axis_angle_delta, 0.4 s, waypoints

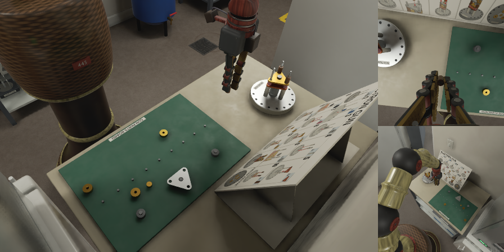R 609 234 159, -1 -1 -100, 18 -98 1, 10. Base. Camera 935 -236 666, -45 44 -78, 68 73 2

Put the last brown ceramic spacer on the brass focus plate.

position: 3.0 15.3 3.7; rotation: 0.99 -0.16 0.00 0.5; gripper: 0.0
base: 0.0 0.0 0.0
